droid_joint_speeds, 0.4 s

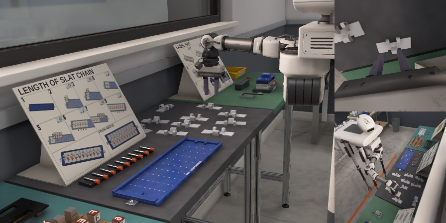R joints 78 98 -90 71 -82 93 -95, 699 -417 70, 0 1 -100, 100 -4 0, 36. Torso joints 616. Base. Camera 39 1139 477, 48 -83 -28, -87 -48 -5

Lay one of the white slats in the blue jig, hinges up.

[-0.03, -0.07, -0.05, -0.10, -0.05, -0.07, -0.01, 0.67, 0.000, 0.000, 0.000, 0.000]
